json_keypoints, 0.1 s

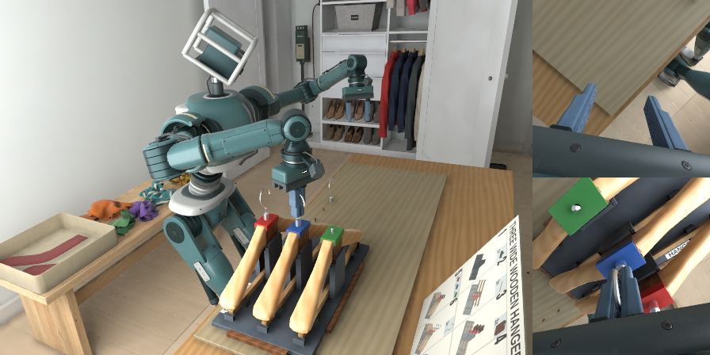R 469 -362 216, -1 0 -100, -39 -92 0, 3. L 402 386 233, 13 -22 -97, -87 -50 0, 58. Base. Camera 820 -1149 678, -44 81 -40, 89 46 -6
{"right": {"points": [469.9, -362.7, 336.3, 473.5, -351.7, 216.3, 464.5, -373.0, 216.3]}, "left": {"points": [387.0, 412.2, 348.9, 368.5, 366.5, 232.7, 436.2, 405.3, 232.9]}, "base": [0.0, 0.0, 0.000]}

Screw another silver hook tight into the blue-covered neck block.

{"right": {"points": [469.5, -363.3, 336.4, 476.9, -356.5, 216.4, 461.0, -368.7, 216.4]}, "left": {"points": [387.0, 412.4, 348.9, 368.4, 366.6, 232.8, 436.2, 405.5, 232.9]}, "base": [0.0, -0.1, 0.000]}
